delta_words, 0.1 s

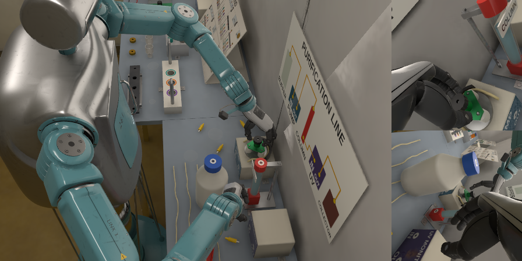R 137 967 521, 47 88 0, 0 0 100, 36, tips 15 21 125, 21 72 126, 4 71 125. L 209 1004 797, -1 100 0, -92 -1 39, 35, tips 15 -22 124, 21 -72 126, 4 -72 126. Base. Camera 1146, 0 77 64, 100 -1 0

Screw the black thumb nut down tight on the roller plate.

R right 0t500500500i500500500m500500500 L right 3 near 1 ccw 28 tipright 1 open 1t500501500i500500500m500500500
